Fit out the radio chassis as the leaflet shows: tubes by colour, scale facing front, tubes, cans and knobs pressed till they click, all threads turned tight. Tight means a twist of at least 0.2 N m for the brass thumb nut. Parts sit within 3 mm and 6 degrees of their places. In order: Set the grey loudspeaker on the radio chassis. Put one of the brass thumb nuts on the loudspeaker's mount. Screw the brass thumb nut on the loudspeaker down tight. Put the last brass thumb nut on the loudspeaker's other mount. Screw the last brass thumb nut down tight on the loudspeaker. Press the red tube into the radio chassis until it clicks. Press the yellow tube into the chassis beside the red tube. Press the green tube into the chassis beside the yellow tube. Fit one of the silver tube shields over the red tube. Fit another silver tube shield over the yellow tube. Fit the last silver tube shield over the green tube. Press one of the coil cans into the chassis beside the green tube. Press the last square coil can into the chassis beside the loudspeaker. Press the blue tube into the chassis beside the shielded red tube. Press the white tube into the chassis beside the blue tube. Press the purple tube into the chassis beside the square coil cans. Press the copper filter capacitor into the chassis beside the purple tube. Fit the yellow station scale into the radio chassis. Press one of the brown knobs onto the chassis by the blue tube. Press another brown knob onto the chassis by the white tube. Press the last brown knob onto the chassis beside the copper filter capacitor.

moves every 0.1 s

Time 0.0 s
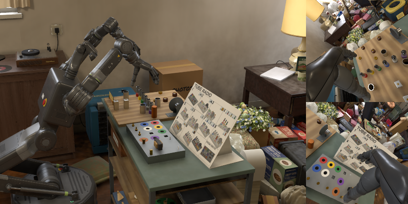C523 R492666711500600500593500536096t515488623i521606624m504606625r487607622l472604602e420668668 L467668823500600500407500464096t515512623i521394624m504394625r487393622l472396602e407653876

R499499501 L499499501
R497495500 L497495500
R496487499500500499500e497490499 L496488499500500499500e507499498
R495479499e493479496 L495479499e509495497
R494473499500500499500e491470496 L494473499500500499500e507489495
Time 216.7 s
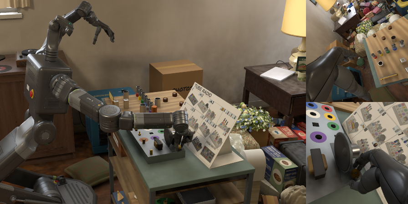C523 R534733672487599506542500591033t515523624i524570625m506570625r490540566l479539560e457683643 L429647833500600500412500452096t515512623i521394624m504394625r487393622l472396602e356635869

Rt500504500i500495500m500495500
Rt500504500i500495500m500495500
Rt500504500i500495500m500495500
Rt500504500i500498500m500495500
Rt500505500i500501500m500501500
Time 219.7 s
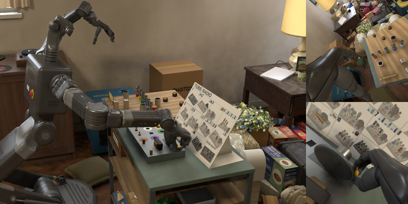C523 R534733671494599512585499553012t514534623i524565626m506556623r490543556l478542551e444674630 L429647833500600500412500452096t515512623i521394624m504394625r487393622l472396602e355635869

Ri496471487m499489495
hold
hold
Rm501491495
R499498500500500500500
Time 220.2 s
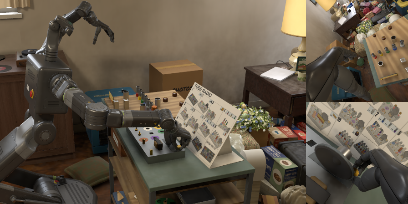C523 R534733671494599512585499553011t515534623i523565626m505555623r490543556l478542551e444674630 L429647833500600500412500452096t515512623i521394624m504394625r487393622l472396602e355635869

hold
hold
Rt510537479i498470486m499495498
Rt508533482i499470487m499496498
Rt507529485i499474489m500497498
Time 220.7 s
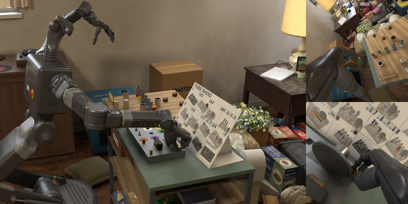C523 R535733669494599512585499552004t518537623i523566626m505545618r490543556l478542551e444674630 L429647833500600500412500452096t515512623i521394624m504394625r487393622l472396602e356635869

R497498506t503512496i498488497m500499499
Rt500499500i497500500m501503501
Rt500499500i497501500
Rt501499500i499501500m500504501
Rt502499499i500502499m500504501
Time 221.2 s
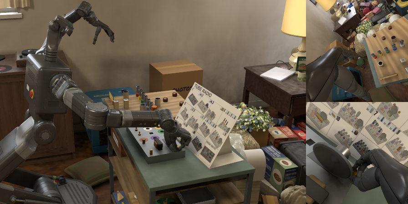C523 R535733670494599512585499552009t517533623i521569626m505546617r490543556l478542551e444674630 L429647833500600500412500452096t515512623i521394624m504394625r487393622l472396602e355635869

Rt502496500i500504500m500508503r500500501
Rt500488501i501509499m501522507r500499502l500499504
Rt498487501i502506499m501528508r500498506l500499503
Rt498492501i502502500m501531507r500499504l501498506
Rt498498501i501497500m501513503l501499504
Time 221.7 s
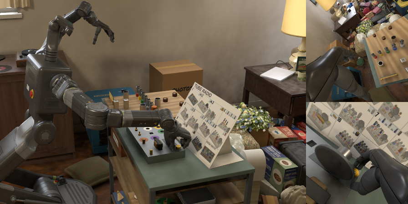C523 R534733671494599512585499553039t516521624i523576625m506574625r490541561l478540555e444674631 L429647833500600500412500452096t515512623i521394624m504394625r487393622l472396602e355635869

Ri501496500m500500501r500498503l500500503
Rm500493499r500498503l500500502
Rr500499503
Rt498500500m500498500r500500502
hold
Rr500501501
Rr500501501l500500501
Rt498500499
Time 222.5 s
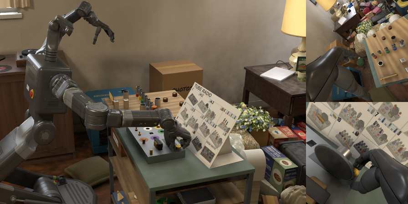C523 R534733671494599512585499553036t515522625i524572625m507573625r490540566l478539559e444675631 L429647833500600500412500452096t515512623i521394624m504394625r487393622l472396602e356635869

hold
R498498502500497500500
R498498504500494500500
R498497504500490500500
R499498502500486500500t501500501
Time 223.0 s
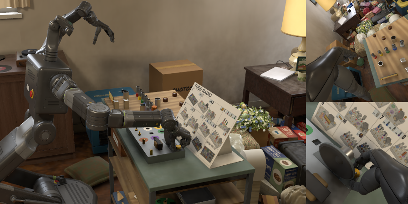C523 R534733672492599511578500562036t514522624i524572625m507573625r490540566l478539560e445676632 L429647833500600500412500452096t515512623i521394624m504394625r487393622l472396602e356635869

R499498501500485500500
R499498502500484500500
R499498501500484500500
R499499501500484500500
R499498501500485500500
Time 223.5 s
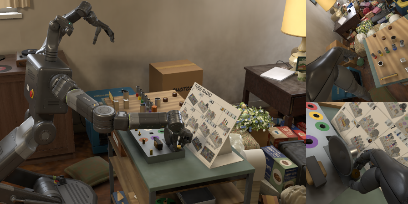C523 R534733672489599508557499582036t515522625i524572625m507573625r490540566l478539560e451681637 L429647833500600500412500452096t515512623i521394624m504394625r487393622l472396602e356635869

R499498501500485500500
R499498500500487500500
R499499500500490500500
hold
R499498501
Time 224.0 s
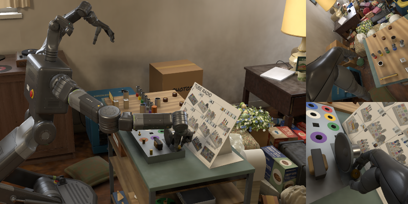C523 R534733672488599506542499591036t515522625i524572625m507573625r490540566l478539560e456683642 L429647833500600500412500452096t515512623i521394624m504394625r487393622l472396602e356635869

hold
hold
R499499501499499500500t500503500i500498500m500498500
Rt500506500i500495500m500495500
R499499500499500500500i500495500m500495500
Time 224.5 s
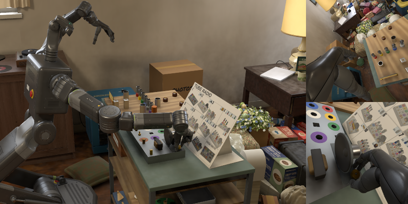C523 R534733672488599506541500591029t515526625i524569625m507569625r490540566l478539560e457683643 L429647833500600500412500452096t515512623i521394624m504394625r487393622l472396602e356635869

Rt500506500i500495500m500495500
Rt500505500i500495500m500495500
Rt500505500i500495500m500495500
Rt500500499i500495500m500499500
Rt500503499i500499500m500498499
Rt502519494i498492497m499491496r500500499l501500498
Rt504533487i497486494m499484493r500500497
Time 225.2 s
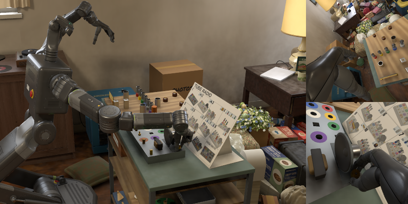C523 R534733672487599505541501591018t515530624i524563626m506565625r490540566l478539559e457683643 L429647833500600500412500452096t515512623i521394624m504394625r487393622l472396602e356635869

R499498500500503500500t504532486i498485494m499484493l501500497
R499498501500506500500r500500497
R499498501500508500500t504531487m500483493r500500497l501500498
R499498501500508500500t504531486m500483492r500500497l500500498
R499498501500508500500t504532485i496485494r500500497l500500498
